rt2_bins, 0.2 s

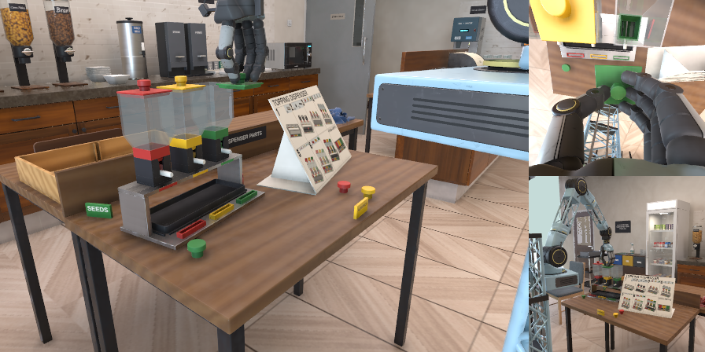R 596 184 349, 2 -3 -100, 38 -92 3, 22, tips 0 -22 176, 30 15 177, 0 24 179, -30 15 177. Base. Camera -181 686 409, 76 -56 -33, -59 -80 -1

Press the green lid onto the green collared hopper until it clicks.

0 162 127 151 128 128 127 243 128 129 127 128 128 128 128 126 127 128 127 128 128 128 128
